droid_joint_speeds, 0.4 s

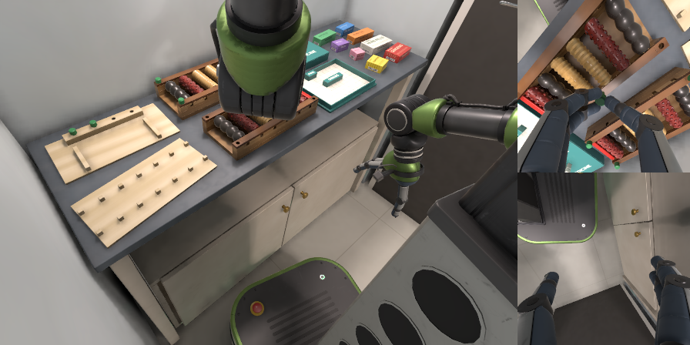R joints -5 -31 92 0 -89 0, 176 -212 724, 21 2 -98, 97 10 21, 126, tips 0 -75 146, 12 74 147, -12 74 147. L joints -33 13 84 -41 -97 -91, 503 28 916, 0 1 -100, 49 87 1, 3, tips 0 10 145, 12 -11 146, -12 -11 146. Torso joints 756. Base. Camera -121 314 1350, 57 -31 -76, -43 -90 5

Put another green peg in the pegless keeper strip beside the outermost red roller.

[0.00, 0.00, 0.00, 0.00, 0.00, 0.00, 0.00, 0.000, 0.000, 0.000, 0.000, 0.000, 0.000, 0.000, 0.000, 0.000, -0.44, 0.31, -0.45, 0.05, -0.18, 0.43, 1.00, 0.000, 0.000, 0.000, 0.000, 0.000, 0.000, 0.000, 0.000, 0.000, 0.000, 0.000, 0.000, 0.000]
